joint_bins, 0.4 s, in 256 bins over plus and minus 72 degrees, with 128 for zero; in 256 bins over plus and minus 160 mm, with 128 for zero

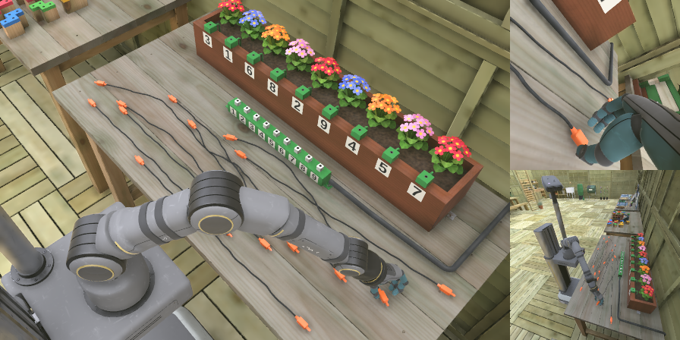R joints 39 52 -3 81 16 9 -38, 502 -385 29, -10 -22 -97, 93 -38 -1, 29, tips 12 19 105, 18 61 105, 4 61 105. Torso joints 565. Base. Camera -2 -494 1035, 41 45 -79, 74 -67 0

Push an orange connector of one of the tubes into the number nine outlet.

129 132 129 126 128 126 128 52 128 132 128 128 122 128 128 124 128 128 128 128 128
